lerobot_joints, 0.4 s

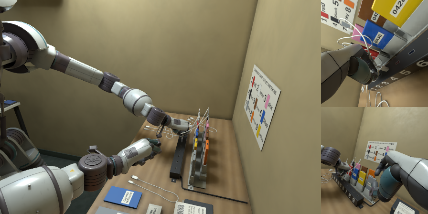R joints 35 68 -48 118 -29 -14 110, 644 -218 223, 50 51 -70, 76 14 64, 9, tips 24 38 134, 26 79 136, 9 54 93. L joints 68 27 -77 80 1 -72 53, 851 141 72, 27 49 -83, -96 14 -23, 0, tips 17 -50 152, 24 -71 155, 9 -56 79. Torso joints 542. Base. Camera 611 -797 718, 9 89 -44, 100 -10 2
{"right_j1.pos": 34.5, "right_j2.pos": 67.6, "right_j3.pos": -47.8, "right_j4.pos": 118.2, "right_j5.pos": -28.9, "right_j6.pos": -13.9, "right_j7.pos": 110.1, "right_grip.pos": 7, "right_thumb_x.pos": 24.0, "right_thumb_y.pos": 37.6, "right_thumb_z.pos": 133.7, "right_index_x.pos": 25.9, "right_index_y.pos": 79.3, "right_index_z.pos": 135.9, "right_middle_x.pos": 8.5, "right_middle_y.pos": 54.2, "right_middle_z.pos": 93.1, "left_j1.pos": 67.9, "left_j2.pos": 26.6, "left_j3.pos": -77.4, "left_j4.pos": 80.5, "left_j5.pos": 0.5, "left_j6.pos": -71.6, "left_j7.pos": 52.8, "left_grip.pos": 0, "left_thumb_x.pos": 16.8, "left_thumb_y.pos": -49.8, "left_thumb_z.pos": 152.3, "left_index_x.pos": 24.3, "left_index_y.pos": -70.9, "left_index_z.pos": 155.4, "left_middle_x.pos": 8.9, "left_middle_y.pos": -55.5, "left_middle_z.pos": 78.7, "t1.pos": 542.3, "forward.pos": 0.0, "left.pos": 0.0, "turn_left.pos": 0.0}

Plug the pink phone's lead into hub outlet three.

{"right_j1.pos": 34.8, "right_j2.pos": 67.6, "right_j3.pos": -47.9, "right_j4.pos": 118.2, "right_j5.pos": -28.7, "right_j6.pos": -13.9, "right_j7.pos": 110.0, "right_grip.pos": 7, "right_thumb_x.pos": 24.1, "right_thumb_y.pos": 37.7, "right_thumb_z.pos": 133.7, "right_index_x.pos": 25.7, "right_index_y.pos": 78.8, "right_index_z.pos": 135.7, "right_middle_x.pos": 8.5, "right_middle_y.pos": 53.9, "right_middle_z.pos": 92.4, "left_j1.pos": 67.3, "left_j2.pos": 26.2, "left_j3.pos": -77.4, "left_j4.pos": 80.0, "left_j5.pos": -1.1, "left_j6.pos": -71.8, "left_j7.pos": 54.4, "left_grip.pos": 0, "left_thumb_x.pos": 22.7, "left_thumb_y.pos": -63.8, "left_thumb_z.pos": 148.3, "left_index_x.pos": 27.1, "left_index_y.pos": -54.0, "left_index_z.pos": 149.4, "left_middle_x.pos": 9.1, "left_middle_y.pos": -55.2, "left_middle_z.pos": 78.8, "t1.pos": 541.9, "forward.pos": 0.0, "left.pos": -0.1, "turn_left.pos": 0.0}
